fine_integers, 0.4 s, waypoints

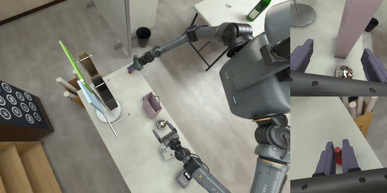R 580 -401 48, 80 14 -59, 17 -99 0, 17. L 425 127 241, 35 -78 -52, -91 -41 1, 94. Base. Camera 593 184 1186, -10 -28 -96, -99 14 6
57977,-40090,4784,-27215,-2347,-13891,1722,42539,12735,24085,19858,-12728,11040,9357,0,0,0

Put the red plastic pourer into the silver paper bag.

57795,-39250,6600,-26925,-3204,-13794,912,42548,12736,24089,19837,-12728,11040,9400,14,6,1
